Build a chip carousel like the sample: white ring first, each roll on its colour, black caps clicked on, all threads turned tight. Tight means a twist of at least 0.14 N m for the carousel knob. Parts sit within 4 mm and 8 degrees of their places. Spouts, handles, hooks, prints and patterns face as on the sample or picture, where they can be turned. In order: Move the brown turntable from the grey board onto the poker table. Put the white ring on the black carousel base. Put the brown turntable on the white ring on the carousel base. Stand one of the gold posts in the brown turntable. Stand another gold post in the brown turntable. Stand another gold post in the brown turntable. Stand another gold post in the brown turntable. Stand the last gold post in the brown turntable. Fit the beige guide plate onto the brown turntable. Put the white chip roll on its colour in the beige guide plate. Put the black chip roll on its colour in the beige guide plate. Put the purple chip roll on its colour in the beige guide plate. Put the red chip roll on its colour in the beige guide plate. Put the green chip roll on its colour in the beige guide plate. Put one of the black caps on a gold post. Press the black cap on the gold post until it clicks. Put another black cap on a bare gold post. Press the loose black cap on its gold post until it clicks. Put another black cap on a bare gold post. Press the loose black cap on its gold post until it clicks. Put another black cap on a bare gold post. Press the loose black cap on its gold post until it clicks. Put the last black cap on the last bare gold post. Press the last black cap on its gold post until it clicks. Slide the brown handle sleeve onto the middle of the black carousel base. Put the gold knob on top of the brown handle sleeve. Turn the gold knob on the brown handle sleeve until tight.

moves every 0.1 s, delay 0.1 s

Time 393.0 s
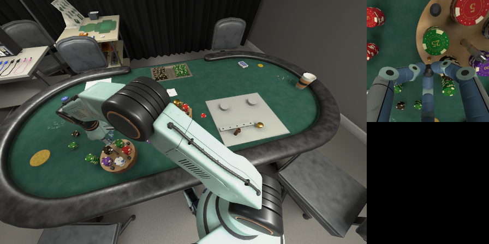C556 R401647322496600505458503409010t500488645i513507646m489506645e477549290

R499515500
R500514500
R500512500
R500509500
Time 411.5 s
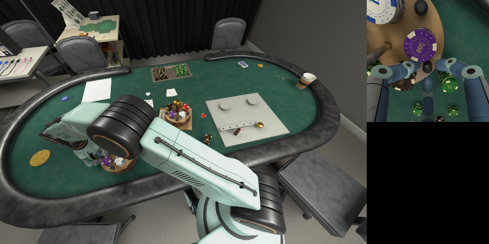C556 R394652301499600499404499471028t500478647i519511647m481511647e471553282

R500495500
R500498500
hold
Rt500505500i496498500m505498500
hold
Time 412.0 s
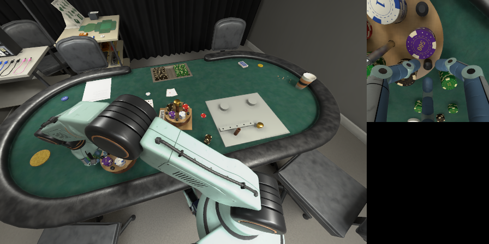C556 R394651301500600500404500471028t500478647i519511647m481511647e471553282

Rt500506500i495498500m505497500
Rt500505500i495498500m505497500
Rt500505500i496498500m505497500
Rt500505500i496497500m505497500
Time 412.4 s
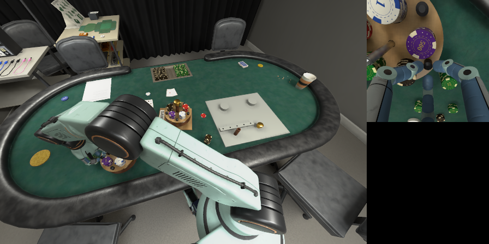C556 R394651301500600500404500471016t500484647i515509647m486508647e471553282

Rt500505500i496497500m505497500
Rt500505500i495497500m505497500
Rt500506500i495497500m505497500
Rt500506500i495497500m505497500
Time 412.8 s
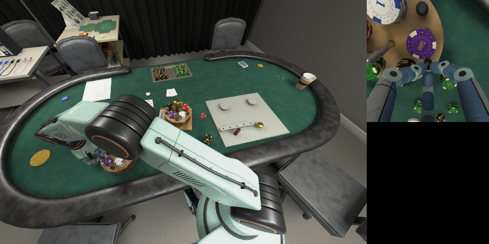C556 R394651301500600500404500471003t500491647i509505647m492504647e471553282

R500501500t500503499m502499499
R500505500t500506497i494496497m507495496
R499509500
R499512500i493496496m508495496
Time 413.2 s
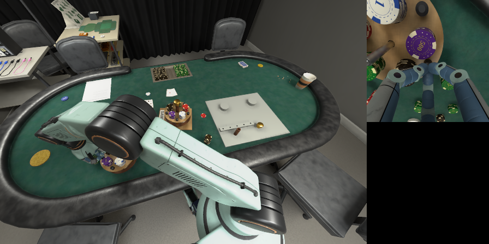C556 R394652301500600500404500471000t500493647i507504648m494504648e471553282

R500515499t500508496i490495494m511493494
R501518499
R501521500i490495495
R501521500
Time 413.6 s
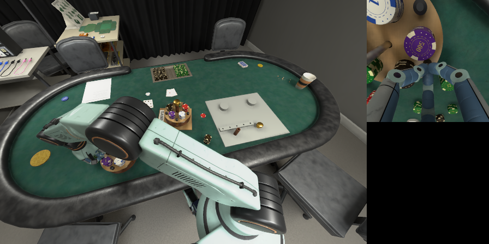C556 R393653301499600501404499471000t500493647i508504647m494504648e469555282

hold
hold
R501510499
R501496499i491495495m510494495
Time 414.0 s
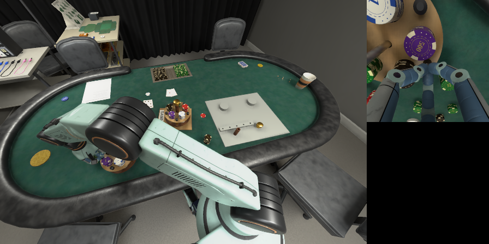C556 R393653301499600500404499471000t500493647i508504647m494504648e469554282

R500477500t500501498i496498497m504497497
R503459501t500490500i507504499m492504499
R515455503t500482500i514508500m485508499
R528462506t500483500i514509500m485509500
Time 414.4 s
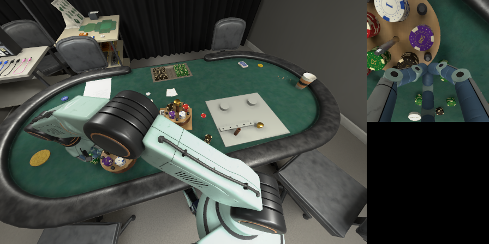C556 R397639302500600500404500471011t500485647i512506646m489506646e475546281

R540478510
R549492512i505503500
R553501513t500499500
R554504513
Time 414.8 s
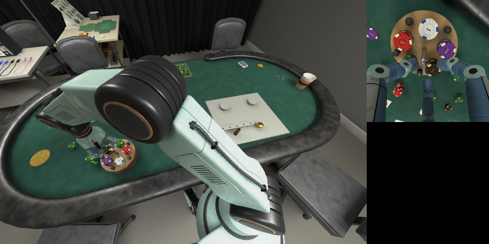C556 R416633306499600500404499471034t500474647i522513647m478513647e490531283

R553505513
R553505513
R552504513
R553504513
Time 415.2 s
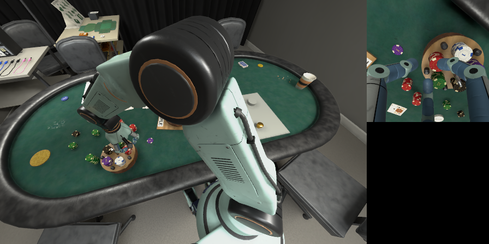C556 R440636312499600500404499471035t500474647i522513647m478513647e504522284

R552505512
R553505512
R553505513
R553505513
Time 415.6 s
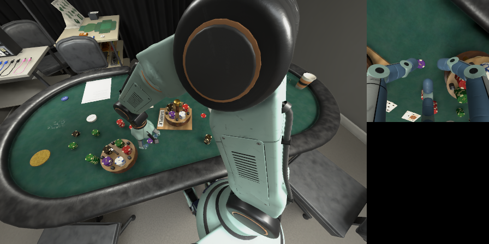C556 R463638317499600500404499471035t500474647i522513647m478513647e516516283

R552505512
R552504513
R553504513
R553505513
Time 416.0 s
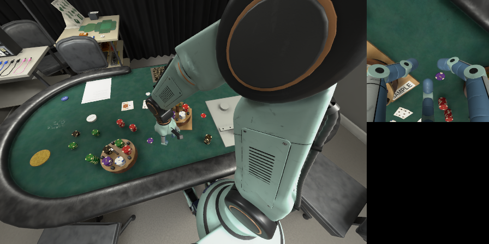C556 R486640322499600500404499471035t500474647i522513647m478513647e526512282

R554505513
R553505513
R552505513500500499500
R554505513
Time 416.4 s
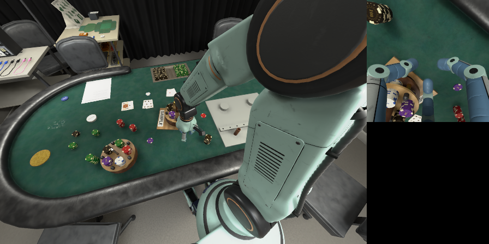C556 R509642327499600500404499471035t500474647i522513647m478513647e533511281

R554505513
R553505513
R553505514500500499500
R554506514
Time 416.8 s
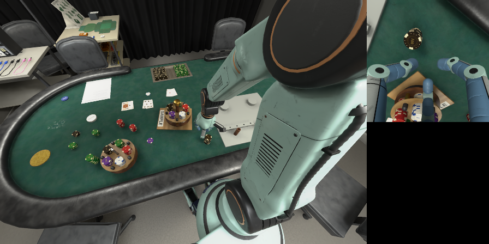C556 R532644333499600500404499471035t500474647i522513647m478513647e538511284

R554506514
R554505514
R553505513
R553506513
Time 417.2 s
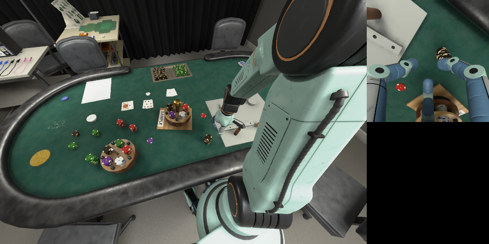C556 R552646337499600500404499471035t500474647i522513647m478513647e542512288

R553506514
R552506514
R546506512
R538506510
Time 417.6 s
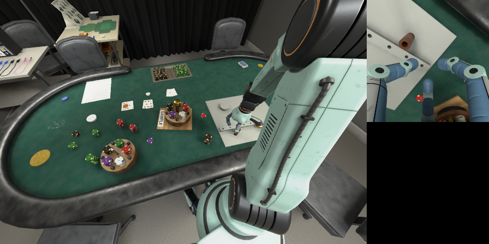C556 R577649343499600500404499471035t500474647i522513647m478513647e553517298

R527507507
R516507504
R507504502500500500500
R502501501
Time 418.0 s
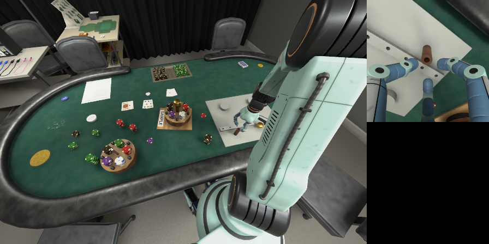C556 R585652345500600500404499471035t500474647i522513647m478513647e558520301

hold
hold
R500509500
R500518500
